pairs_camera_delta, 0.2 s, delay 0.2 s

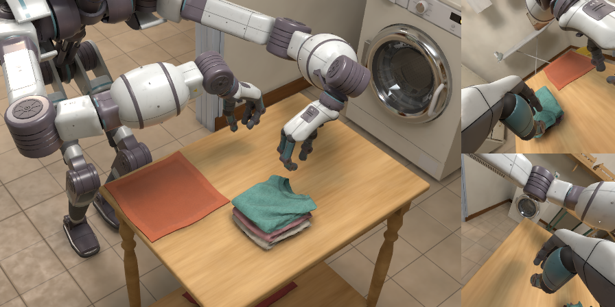R 28 -86 1819, -5 75 66, 81 -36 47, 22, tips 21 37 153, 30 79 155, 6 80 154. L 170 11 1685, -3 75 66, 81 -37 46, 22, tips 21 -37 153, 30 -79 154, 6 -79 154. Base. Camera 2073, 3 -75 -66

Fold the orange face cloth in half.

R: position x=+0 y=+0 z=+0 rotation rx=+0.0 ry=+0.1 rz=-0.1 grip=+1 thumb thumb_x=+0 thumb_y=+1 thumb_z=+0 index index_x=+0 index_y=+0 index_z=+0 middle middle_x=+0 middle_y=+0 middle_z=+0 | L: position x=+0 y=+0 z=+0 rotation rx=+0.0 ry=+0.0 rz=-0.1 grip=+1 middle middle_x=-1 middle_y=-1 middle_z=+0 | base forward=-75 left=-60 turn_left=+1.7
